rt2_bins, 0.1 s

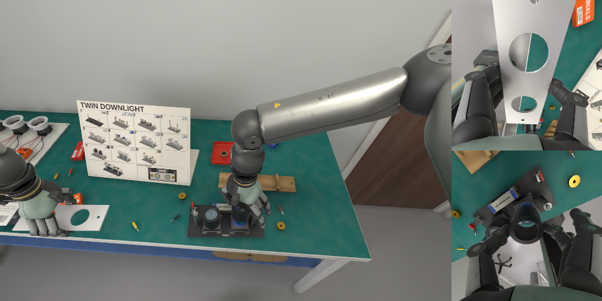R 438 -45 938, 0 0 -100, -47 -88 0, 51, tips 0 -36 145, 23 77 145, 0 33 146, -23 78 145. L 388 438 962, -1 0 -100, 100 0 -1, 48, tips 0 37 144, 23 -28 146, 0 -28 146, -23 -29 146. Base. Head 0 48. Camera 134 2 1527, 67 0 -74, 0 -100 0

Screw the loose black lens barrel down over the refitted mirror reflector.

0 128 128 127 128 128 128 182 128 128 128 128 128 128 128 128 128 128 128 128 128 128 128 128 128 128 189 128 128 128 128 128 128 128 128 128 128 128 128 128 128 128 128 128
